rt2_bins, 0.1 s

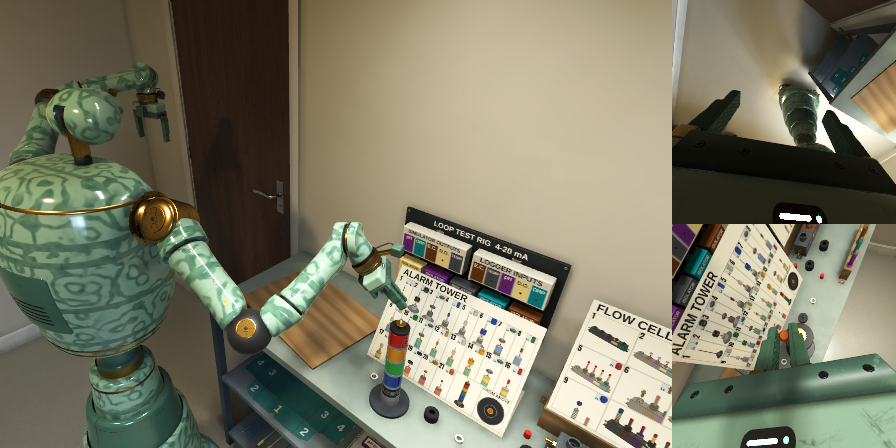R 226 -755 331, 18 -64 -75, -96 -28 0, 14. L 518 287 507, 0 0 -100, 0 -100 0, 110. Base. Camera -561 -900 943, 82 34 -46, 40 -91 4

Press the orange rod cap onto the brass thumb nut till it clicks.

0 125 127 124 128 128 128 255 128 128 128 128 128 128 0 128 128 128
